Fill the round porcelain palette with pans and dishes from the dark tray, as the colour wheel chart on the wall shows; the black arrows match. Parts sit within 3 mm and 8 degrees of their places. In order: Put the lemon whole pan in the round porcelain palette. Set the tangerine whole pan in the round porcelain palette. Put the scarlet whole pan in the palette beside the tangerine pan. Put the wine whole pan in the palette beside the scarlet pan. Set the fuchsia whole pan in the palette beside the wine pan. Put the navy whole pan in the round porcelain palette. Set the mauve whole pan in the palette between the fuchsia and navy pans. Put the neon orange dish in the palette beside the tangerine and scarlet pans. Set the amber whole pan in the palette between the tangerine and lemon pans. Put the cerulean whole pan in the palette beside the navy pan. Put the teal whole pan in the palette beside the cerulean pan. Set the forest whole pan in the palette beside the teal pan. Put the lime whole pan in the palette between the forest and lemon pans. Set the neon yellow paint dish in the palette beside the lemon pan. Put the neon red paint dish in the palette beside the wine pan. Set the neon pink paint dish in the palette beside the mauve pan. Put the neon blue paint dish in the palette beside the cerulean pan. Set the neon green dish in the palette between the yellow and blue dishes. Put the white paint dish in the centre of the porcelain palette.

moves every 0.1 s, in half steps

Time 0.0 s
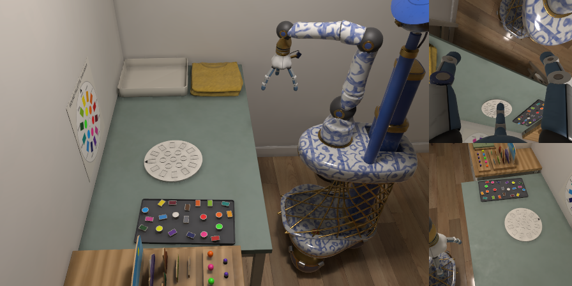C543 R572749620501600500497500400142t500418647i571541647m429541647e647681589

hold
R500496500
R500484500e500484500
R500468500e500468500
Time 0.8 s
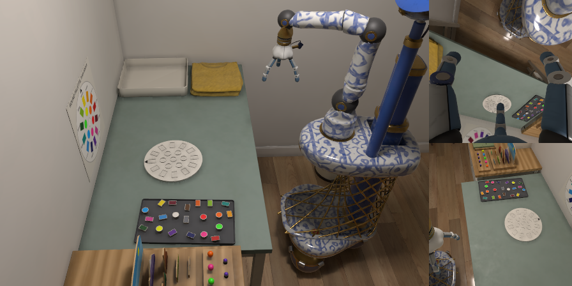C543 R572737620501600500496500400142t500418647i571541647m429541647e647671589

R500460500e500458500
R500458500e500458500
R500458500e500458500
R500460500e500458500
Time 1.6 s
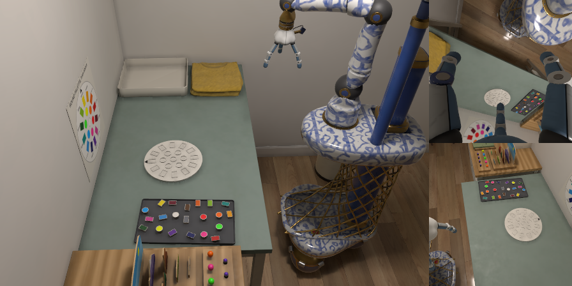C543 R572719620500600501496501400142t500418647i571541647m429541647e647654589

R500494500
hold
hold
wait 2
B501500500
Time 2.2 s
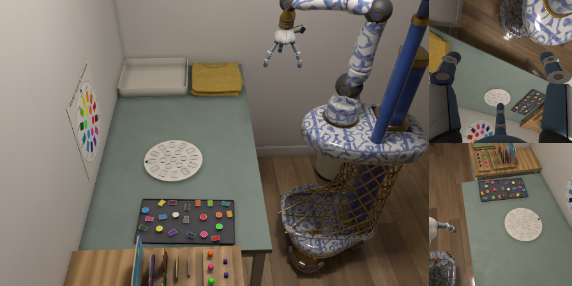C543 R572719620501600500496500400142t500418647i571541647m429541647e647652589

B505502501
B511505501
B518508502
B524510503
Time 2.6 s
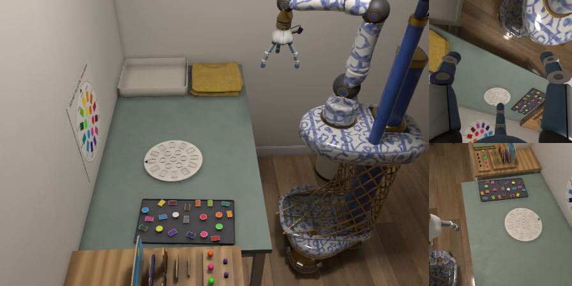C543 R568719618500600500497500400142t500418647i571541647m429541647e643652587

B529513504
B534515505
B539517505
B543518505
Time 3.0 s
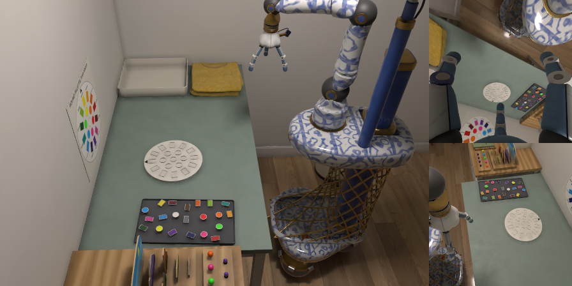C543 R554719612500600500498500400142t500418647i571541647m429541647e629652582

B546519506
B548520507
B549521506
B550522506
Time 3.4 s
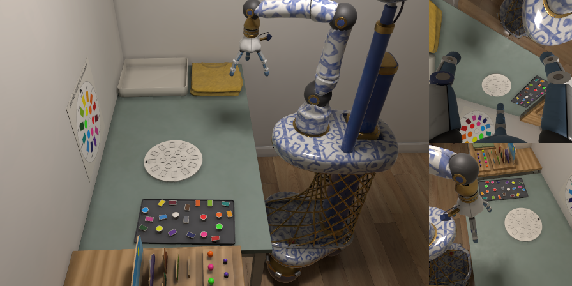C543 R533719602500600500500500400142t500418647i571541647m429541647e609652573

B549522506
B548521507
B546520506
B544519506
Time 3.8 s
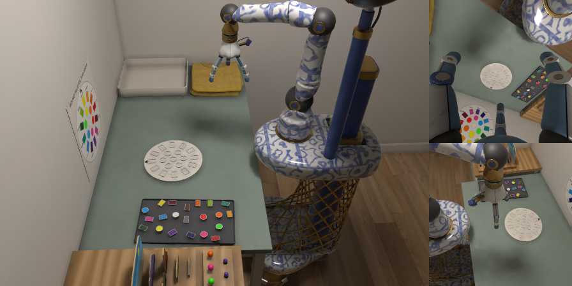C543 R515719592501600501502501400142t500418647i571541647m429541647e589652564

B541517505
B537515505
B531513504
B525511503
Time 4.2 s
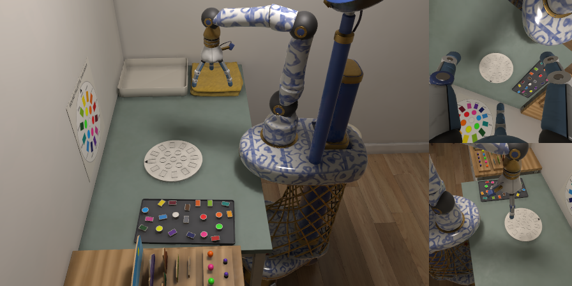C543 R496719583501600501503500400142t500418647i571541647m429541647e573652557

B520509502
B514506502
B508503501
hold
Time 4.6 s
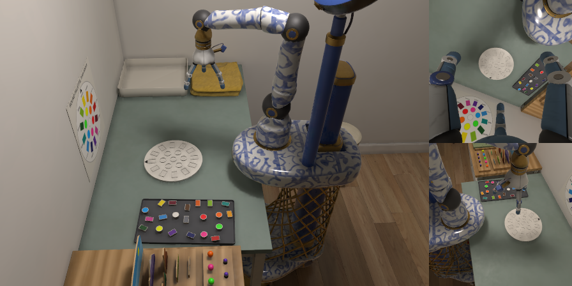C543 R490719580501600501504501400142t500418647i571541647m429541647e567652554

hold
hold
hold
R495508491500498500500t500503500i498499500m502499500
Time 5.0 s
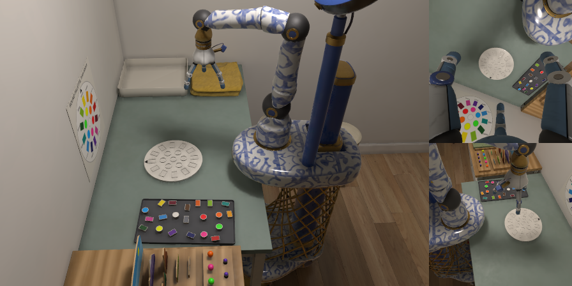C543 R490719580500600500504500400142t500418647i571541647m429541647e567652554

R490520483500496500500t500508500i493496500m507496500
R480536468500492500500t500512500i490494500m510494500
R470550455500488500500t500511500i491495500m509495500
R463562443500488500500t500508500i491495500m509495500
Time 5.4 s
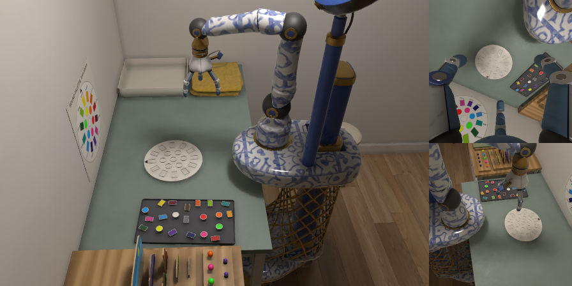C543 R486726574501600501509501400125t500430647i561535647m439535647e564651555

R458570434500488500500t500506500i491495500m509495500
R456574431498488501500t500505500i491495500m509495500
R456576431498488501500t500505500i491495500m509495500
R459576431499488503500t500506500i491495500m509495500
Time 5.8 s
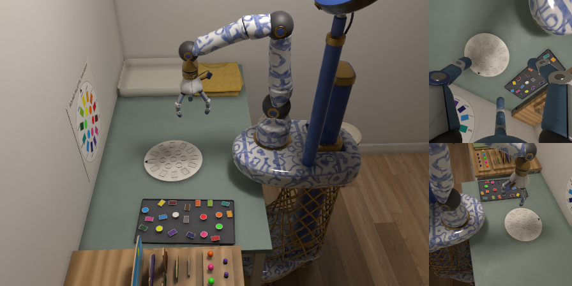C543 R477742560501600501518500402105t500437647i551530647m449530647e553652558

R458576430499488503500t500507500i491495500m509495500
R456576431498488501500t500508500i490494500m510494500
R454576432498488501500t500508500i490494500m510494500
R456576431499488503500t500508500i490494500m510494500
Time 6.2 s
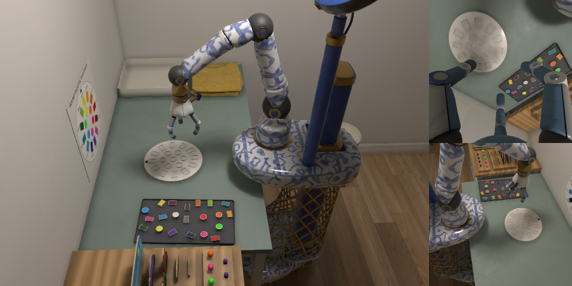C543 R467758545501600501527500404082t500446647i540523647m460523647e536655561

R458576430499488503500t500508500i490494500m510494500
R455576429499488503500t500509500i489494500m511494500
R453576430498488501500t500512500i489494500m511494500
R454576432498488501500t500512500i490494500m510494500
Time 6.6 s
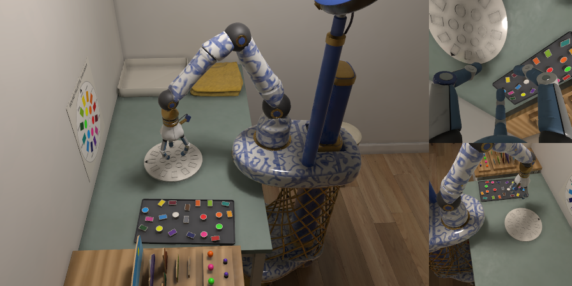C543 R458774530501600500535500406057t500457647i528517647m472517647e517664558

R456576431499488503500t500513499i495497499m505497499
R456576431499488503500t500513499i496498499m504498499
R455574433499488503500t500504499i494497498m506497498
R460566442499488503500t500511496i482490492m518490492
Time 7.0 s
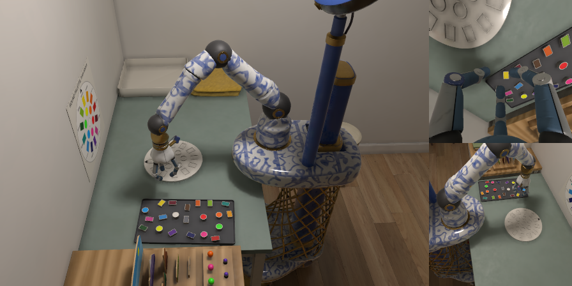C543 R450788518501600500542500409039t500470646i523513646m477513646e501676550

R468554452499490503500t500503500i500500501m500500501
R476538465499492503500t500507499i494496498m506496498
R483524478499494503500t500515494i487492492m513492492
R492512491t500499501i506503502m494503502
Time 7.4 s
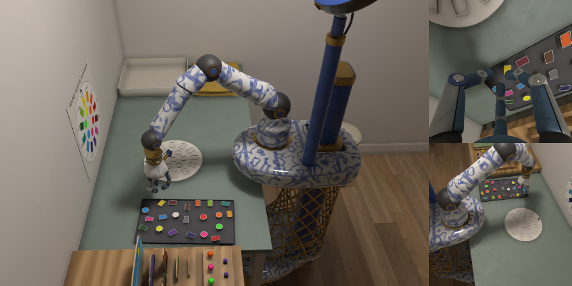C543 R444799508500600500549500413023t500477645i515509644m485509644e495685545

R499502498500498500500
Rt500491505
hold
R500502500
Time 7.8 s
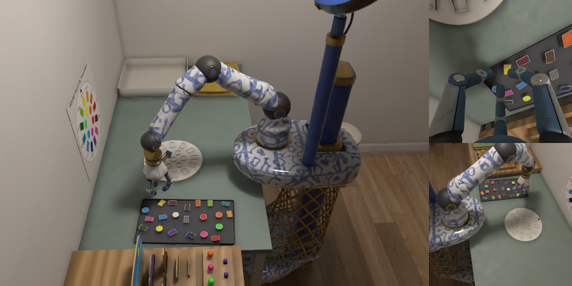C543 R443799508500600500550500413032t500475647i521512646m479512646e494686545

R500512500
R498524501
R496542500
R496554500
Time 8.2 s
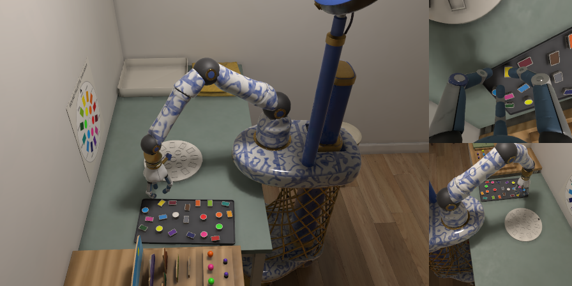C543 R443804508500600500550500413033t500475647i521512647m479512647e492689544

R498548501
R500532500
R500516500499500503500
R499508498
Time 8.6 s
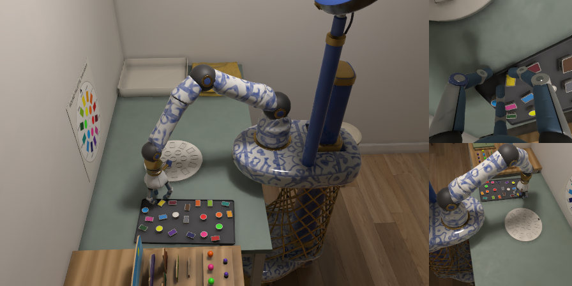C543 R442812508500600500550500413034t500475647i521512647m479512647e490693543

R495502496
R494500490
R492500486
R492500486
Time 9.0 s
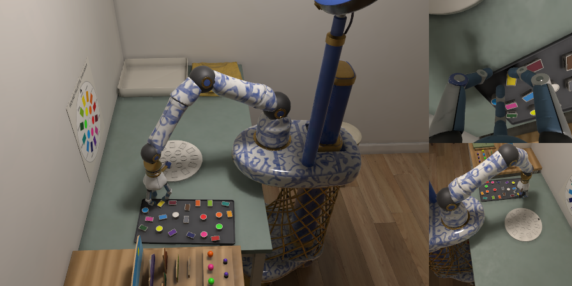C543 R441813506499600500550500413034t500475647i521512647m479512647e489694541

R492500486
R492498486
R495492491
R499484494
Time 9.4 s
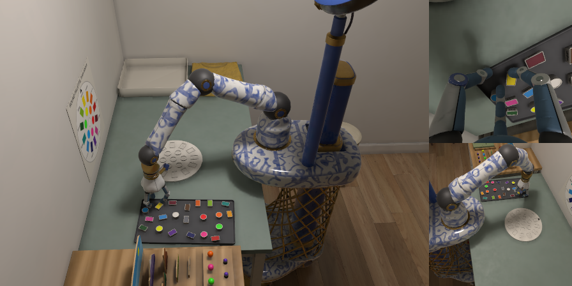C543 R440812503500600500550500413034t500475647i521512647m479512647e489696540

R510482485
R517486474
R517492474
R511496482
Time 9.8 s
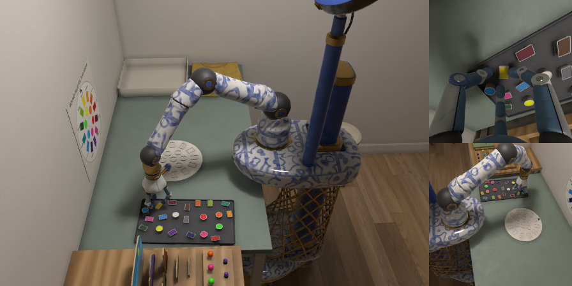C543 R442809499499600500550500413034t500475647i521512647m479512647e491694538

R505498493
R502498496
hold
hold
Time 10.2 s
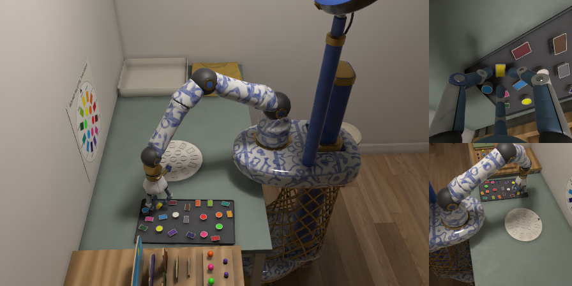C543 R443809498499600500550500413034t500475647i521512647m479512647e491694537

R499512498499502498500
R499524498500504500500
R499524498500504500500
R500518500t500504500i497499500m503499500
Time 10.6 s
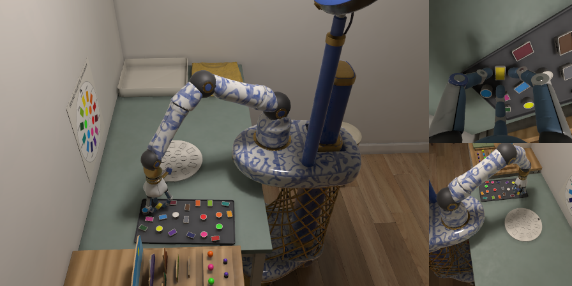C543 R443813497500600500548500412034t500475647i521512647m479512647e490696536

R498510501t500506500i496498500m504498500
R500506500t500506500i495497500m505497500
R500504500t500506500i496497500m504497500
Rt500506500i496497500m505497500
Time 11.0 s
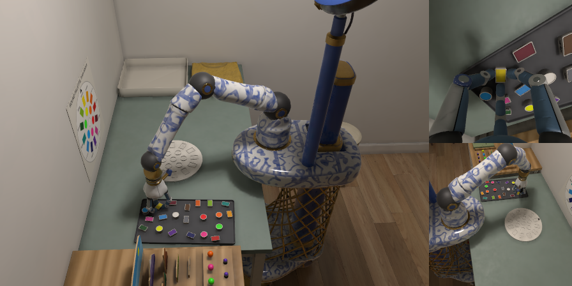C543 R443814497500600500548500412023t500481647i517510647m483510647e489697536

Rt500500499i500499500m505497500
Rm505497500
Rt500505498i496497498m503499498
Rt500509497i491495496m505497496
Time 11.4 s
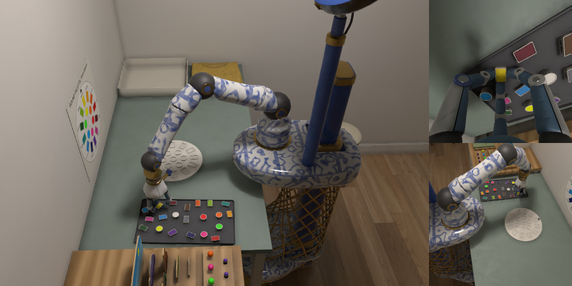C543 R443814497500600500548500412020t500481647i518510647m487508647e489697536

Rt500508498i492496497m502499498
Rm503498498
R500498500i494494497
R500488500t500505498m504497498
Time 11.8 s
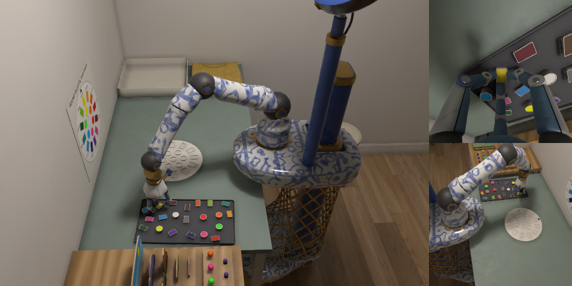C543 R443814497500600500548500412019t500484647i516511647m486508646e489697536

R499476503500502500500
R496462518500512500500
R491454537500522500500
R484456564500528500500
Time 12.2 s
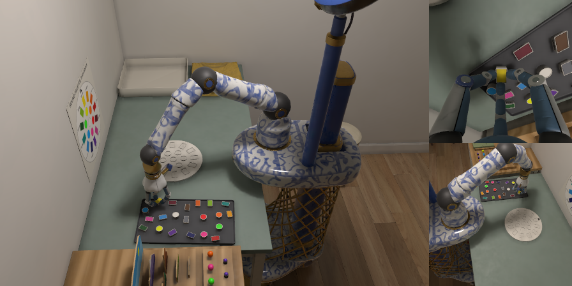C543 R442807501499600500541500409019t500484647i517511647m486508646e491692539

R479466588500532500500i493493496
R474474600500534500500
R473480603499536498500t500506498
R473486603501534497500
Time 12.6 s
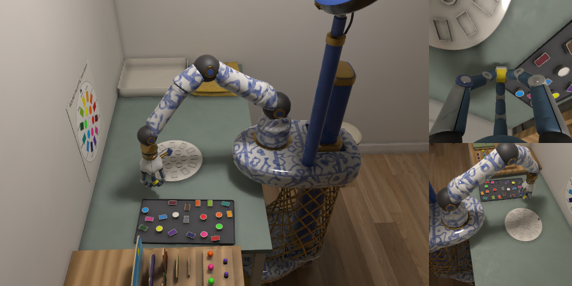C543 R437801521499600499517500401019t500483647i516510647m486508646e493687549

R473490603502534499500m505497498
R474494604500534500500
R474496604500534500500
R475502602502534499500i493493496
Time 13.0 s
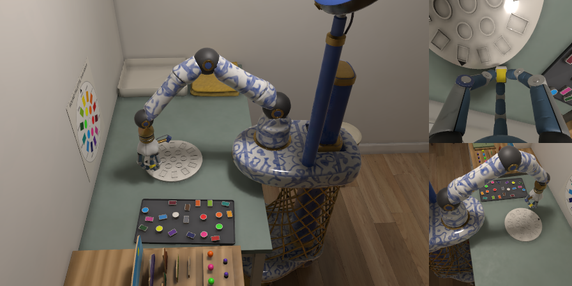C543 R432800540500600499495499400019t500483647i516510647m487508646e493686560

R475508597502534499500t500507497
R479516585501534502500
R483520567501532502500
R492524539500524500500
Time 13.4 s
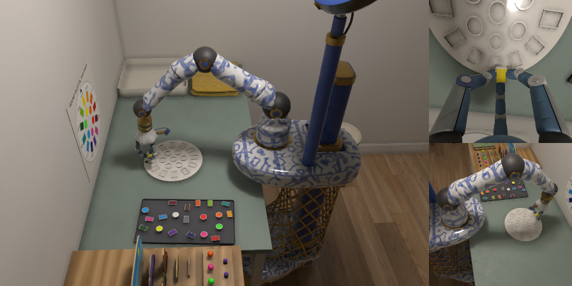C543 R428803561500600500468500405018t500483647i517510647m487508646e491689566

R495522516500514500500
hold
R500504500
hold
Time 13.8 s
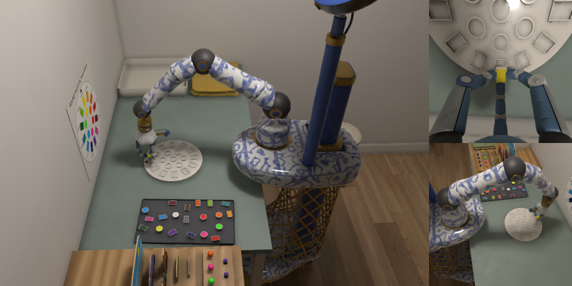C543 R427806563500600500462500407018t500483647i517510647m487508646e490691567

hold
R503510501
R504522502
R502528503
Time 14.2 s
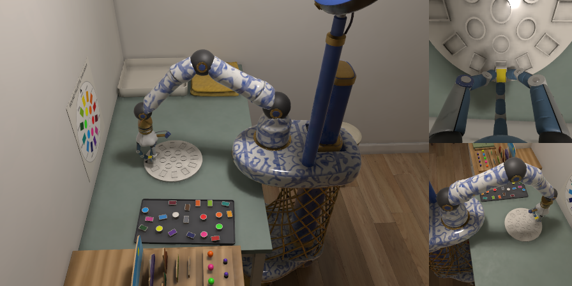C543 R427809563500600500462500407018t500483647i517510647m487508646e489692567

R501526502t500505498i494494497m503498499
R500516500t500502499i498498499m501499499
R500508500t500499500i501500500m499500500
Rt500499500i501501500m499501500
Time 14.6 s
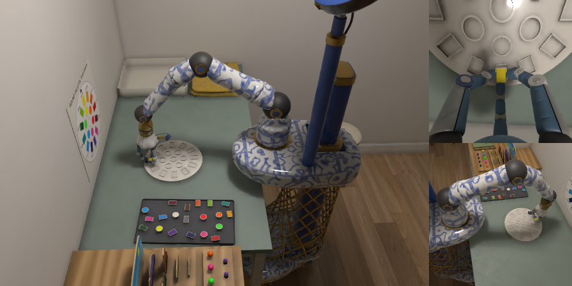C543 R427812563500600500462500407020t500482647i517511647m486508646e488695567

Rt500498500i502501500m498501500
Rt500498500i503501500m498502500
Rt500494499i506503500m495503500
Rt500493499i508504500m494504500
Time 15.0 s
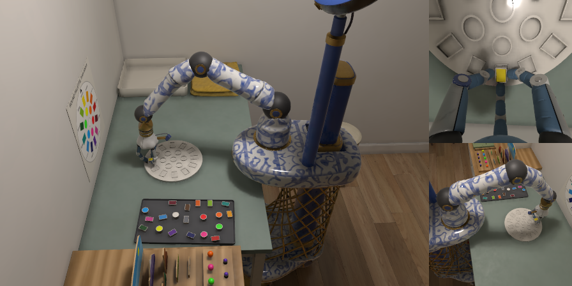C543 R427812563500600500462500407025t500479647i518511646m484510646e488695567

Rt500495499i508504500m495503500
Rt500498500i502501500
R500496500i498499500
R500484500
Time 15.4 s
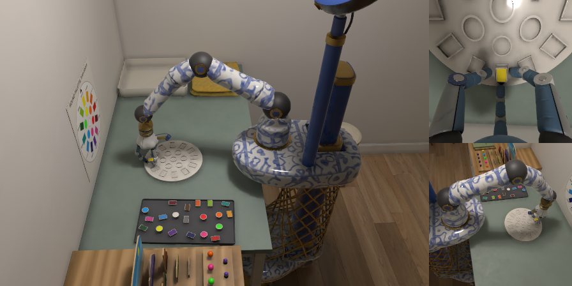C543 R427812563500600500462500407036t500474647i523514646m479512646e488695567

R504474495500504500500
R517464481500510500500i499499500
R533460461500514500500
R553466440500518500500
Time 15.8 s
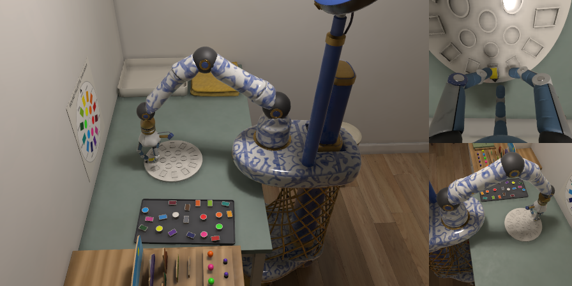C543 R432804558499600500455500411035t500474647i522513646m479512646e491688565

R567478428500520500500
R572486420499520498500
R572490420499520498500
R572494420501520497500
